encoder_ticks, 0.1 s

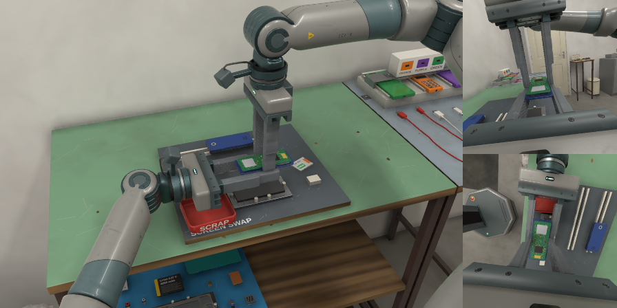R joints 109 37 -97 106 -75 90 1, 572 -168 140, 0 0 -100, 93 -37 0, 42. L joints 57 14 -60 78 137 -60 103, 569 -176 112, -37 -93 0, -93 37 0, 47. Torso joints 618. Base. Camera 61 319 671, 63 -50 -60, -63 -78 -1
3283,2466,942,3258,1196,3069,2054,42,2702,2202,1364,2936,3610,1364,3220,47,618,0,0,2048

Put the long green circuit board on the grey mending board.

3296,2463,951,3245,1211,3085,2046,38,2702,2202,1364,2936,3610,1364,3220,37,618,0,0,2048
